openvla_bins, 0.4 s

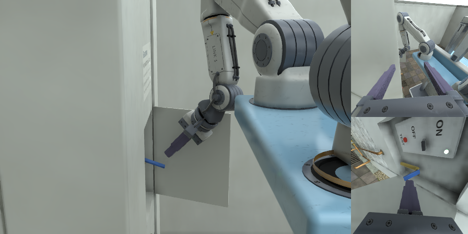R -15 97 1121, -58 60 56, -64 -76 15, 0. L -73 -200 488, 41 22 88, 91 -4 -41, 80. Camera 1419, -1 -97 -24

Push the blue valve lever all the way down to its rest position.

127 137 142 155 130 160 0 128 128 128 128 128 128 255
